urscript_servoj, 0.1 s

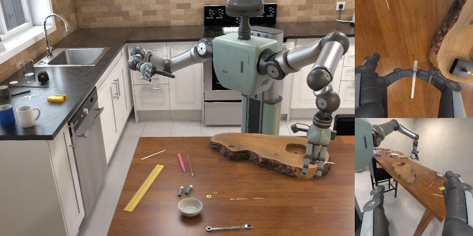R joints 12 60 15 114 -70 55 127, 426 -226 239, 1 100 -7, 96 1 28, 126, tips 0 -75 145, 23 74 147, 0 74 147, -23 74 147. L joints -17 122 -5 78 -67 40 122, 443 645 123, 8 -9 -99, -84 -54 -2, 5, tips 0 14 129, 23 -78 145, 0 -9 131, -23 -87 141. Torso joints 689. Camera 1540 1221 863, -58 -69 -43, -75 66 -4
servoj([0.2019, 1.0446, 0.2536, 1.9848, -1.2145, 0.9528, 2.2205]) # right
rq_move(0) # right
set_thumb([0.000, -0.075, 0.145]) # right
set_index([0.023, 0.074, 0.147]) # right
set_middle([0.000, 0.074, 0.147]) # right
set_ring([-0.023, 0.074, 0.147]) # right
servoj([-0.2954, 2.1289, -0.0850, 1.3527, -1.1717, 0.7064, 2.1372]) # left
rq_move(246) # left
set_thumb([0.000, 0.014, 0.129]) # left
set_index([0.023, -0.078, 0.145]) # left
set_middle([0.000, -0.009, 0.131]) # left
set_ring([-0.023, -0.087, 0.141]) # left
set_torso([0.689])

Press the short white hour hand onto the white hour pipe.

servoj([0.2017, 1.0447, 0.2536, 1.9853, -1.2141, 0.9518, 2.2208]) # right
servoj([-0.0315, 2.1341, -0.2734, 1.5300, -1.2072, 0.7034, 2.0277]) # left
rq_move(255) # left
set_thumb([0.000, 0.009, 0.126]) # left
set_middle([0.000, -0.001, 0.126]) # left
set_ring([-0.023, -0.088, 0.141]) # left
